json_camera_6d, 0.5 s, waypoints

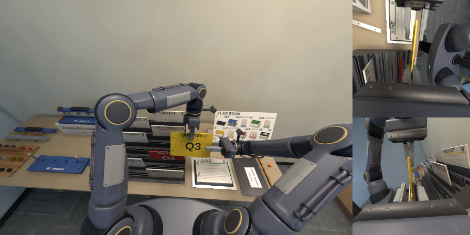R 158 145 598, -100 -4 4, 5 -41 91, 28. L 76 95 581, -2 91 42, -6 42 -91, 2. Base. Camera 1595, 0 -71 -70
{"right": {"position": [0.158, 0.145, 0.598], "rotation": [0.023, -0.910, -0.414, 0.053, -0.412, 0.909], "gripper": 0.028}, "left": {"position": [0.076, 0.095, 0.581], "rotation": [0.998, 0.041, -0.043, -0.056, 0.417, -0.907], "gripper": 0.002}, "base": [0.000, 0.000, 0.000]}

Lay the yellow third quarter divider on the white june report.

{"right": {"position": [0.158, 0.145, 0.598], "rotation": [0.025, -0.910, -0.414, 0.056, -0.412, 0.909], "gripper": 0.000}, "left": {"position": [0.076, 0.095, 0.581], "rotation": [0.998, 0.042, -0.045, -0.058, 0.414, -0.909], "gripper": 0.026}, "base": [0.000, 0.000, 0.000]}
